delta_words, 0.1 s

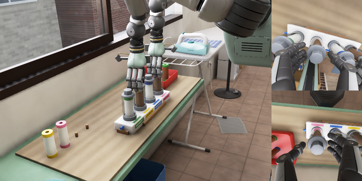R 79 437 1233, -1 100 0, -35 0 -94, 63, tips 0 -41 144, 23 38 147, 0 39 147, -23 39 147. L -11 436 1077, 0 100 0, 34 0 94, 62, tips 0 41 145, 23 -39 147, 0 -39 147, -23 -39 147. Base. Camera 1424, -2 39 92, 100 6 0

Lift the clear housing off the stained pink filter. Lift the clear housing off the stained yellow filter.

R right 0 cw 22 open 1t500499500i500500500m500500500r500501500 L down 1 cw 22t500500500i500500500m500500500r500500500 B500500500
